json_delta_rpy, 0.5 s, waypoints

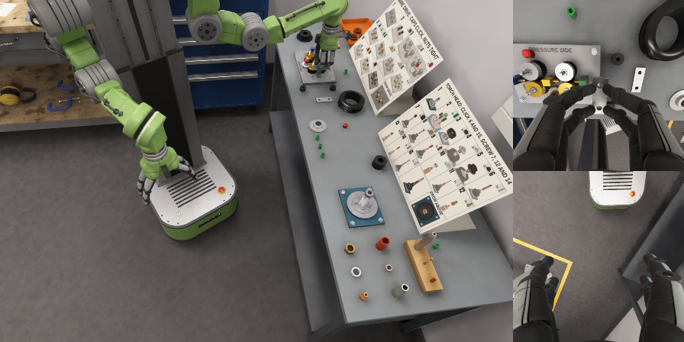R 430 -160 974, 0 0 -100, 0 100 0, 126, tips 18 -74 147, 18 74 147, -18 74 147, -18 -74 147. L 203 617 907, 0 1 -100, 89 -45 0, 8, tips 19 13 145, 18 -11 146, -18 -12 146, -18 15 146. Base. Camera 950 -231 1761, -45 32 -83, 56 83 2

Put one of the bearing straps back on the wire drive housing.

{"right": {"position": {"x": -0.2, "y": 0.6, "z": 0.2}, "index": {"index_x": 0.0, "index_y": -0.1, "index_z": 0.0}, "middle": {"middle_x": 0.0, "middle_y": -0.1, "middle_z": 0.0}, "ring": {"ring_x": 0.0, "ring_y": 0.1, "ring_z": 0.0}}, "left": {"position": {"x": -101.9, "y": 57.8, "z": 15.6}, "rotation": {"roll": 0.0, "pitch": 0.0, "yaw": 0.5}, "grip": 0.00, "thumb": {"thumb_x": 0.0, "thumb_y": -10.4, "thumb_z": -4.5}, "index": {"index_x": 0.0, "index_y": 17.9, "index_z": -9.1}, "middle": {"middle_x": 0.0, "middle_y": 16.3, "middle_z": -7.5}, "ring": {"ring_x": 0.0, "ring_y": -17.6, "ring_z": -7.5}}, "base": {"forward": -0.1, "left": 0.0, "turn_left": 0.0}}
